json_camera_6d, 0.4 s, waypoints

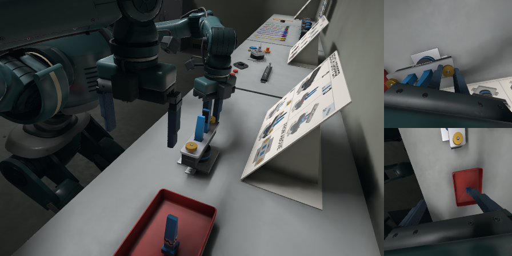R -90 5 416, -7 85 53, 95 22 -24, 110. L 54 -28 672, -7 84 54, 77 -30 57, 26. Base. Camera 428, 7 -84 -54
{"right": {"position": [-0.090, 0.005, 0.416], "rotation": [0.320, -0.485, 0.814, 0.945, 0.224, -0.238], "gripper": 0.110}, "left": {"position": [0.054, -0.028, 0.672], "rotation": [-0.634, -0.451, 0.628, 0.770, -0.297, 0.565], "gripper": 0.026}, "base": [0.000, 0.000, 0.000]}

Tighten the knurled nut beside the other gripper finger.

{"right": {"position": [-0.090, 0.005, 0.416], "rotation": [0.316, -0.484, 0.816, 0.946, 0.223, -0.235], "gripper": 0.110}, "left": {"position": [0.054, -0.028, 0.671], "rotation": [-0.633, -0.451, 0.629, 0.771, -0.297, 0.563], "gripper": 0.040}, "base": [-0.001, 0.000, 0.000]}
